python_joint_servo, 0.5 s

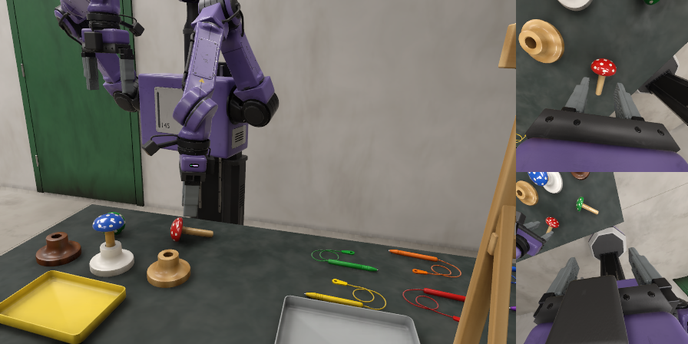R joints 145 11 67 82 107 113 -157, 424 6 324, 0 0 -100, 0 -100 0, 94. L joints 156 -14 -9 116 43 -51 116, 462 242 83, 4 -6 -100, -80 -60 0, 47. Torso joints 648. Camera 1058 631 391, -89 -34 -30, -37 93 5
right.servo_j([2.536, 0.194, 1.173, 1.429, 1.870, 1.968, -2.732])
right.gripper.move(0.094)
left.servo_j([2.731, -0.250, -0.152, 2.022, 0.754, -0.886, 2.023])
left.gripper.move(0.047)
torso.move(0.648)

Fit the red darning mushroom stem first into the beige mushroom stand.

right.servo_j([2.537, 0.194, 1.173, 1.429, 1.870, 1.969, -2.733])
left.servo_j([2.589, -0.168, -0.108, 2.023, 0.660, -0.678, 1.979])
